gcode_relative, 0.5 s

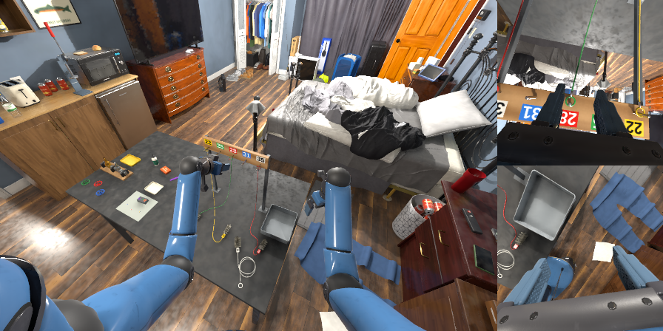R 592 -226 292, 14 0 -99, 38 -92 5, 94. L 712 203 379, 73 -26 -63, 34 94 0, 44. Base. Camera 111 10 975, 71 9 -69, 12 -99 0

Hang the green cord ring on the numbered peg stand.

T2 G91 G1 X1.7 Y-10.2 Z0.5
